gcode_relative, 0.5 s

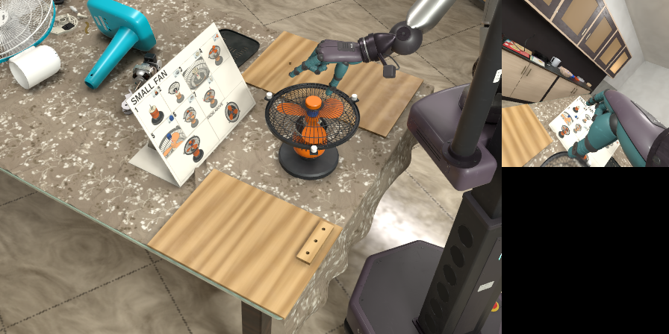R 222 404 405, 18 48 -86, 34 79 51, 62, tips 15 -5 125, 15 99 126, 6 44 74, -10 40 66, -21 39 60. Base. Camera -838 946 1391, 64 -23 -74, -35 -94 -1

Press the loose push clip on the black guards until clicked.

G91 G1 X0.0 Y0.0 Z0.0 A0.0 B0.0 C0.0 S61.7
